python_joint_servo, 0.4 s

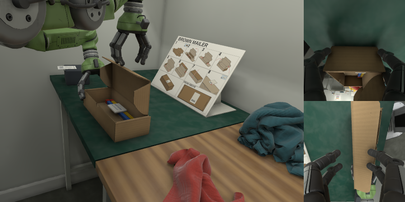R joints -22 -2 82 34 116 152 -25, 510 -26 214, -1 0 -100, -96 29 1, 60, tips 18 -38 146, 18 38 147, -18 37 146, -18 -38 147. L joints 8 2 45 45 76 -131 -153, 504 139 40, -14 -48 -87, 96 -29 0, 104, tips 19 60 146, 18 -60 147, -18 -64 146, -18 65 146. Torso joints 751. Base. Camera -13 -538 371, 73 57 -38, 64 -76 9
right.servo_j([-0.382, -0.026, 1.423, 0.596, 2.030, 2.655, -0.438])
right.gripper.move(0.060)
right.move_thumb(0.018, -0.038, 0.146)
right.move_index(0.018, 0.038, 0.147)
right.move_middle(-0.018, 0.037, 0.146)
right.move_ring(-0.018, -0.038, 0.147)
left.servo_j([0.133, 0.041, 0.786, 0.789, 1.321, -2.287, -2.662])
left.gripper.move(0.104)
left.move_thumb(0.019, 0.060, 0.146)
left.move_index(0.018, -0.060, 0.147)
left.move_middle(-0.018, -0.064, 0.146)
left.move_ring(-0.018, 0.065, 0.146)
torso.move(0.751)
base.move(0.000, 0.000, 0.000)

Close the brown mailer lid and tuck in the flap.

right.servo_j([-0.395, -0.087, 1.377, 0.675, 2.099, 2.571, -0.355])
right.move_middle(-0.018, 0.038, 0.146)
left.servo_j([0.133, 0.040, 0.793, 0.787, 1.329, -2.298, -2.656])
left.move_index(0.018, -0.061, 0.146)
left.move_middle(-0.018, -0.019, 0.145)
left.move_ring(-0.018, 0.019, 0.145)
torso.move(0.749)
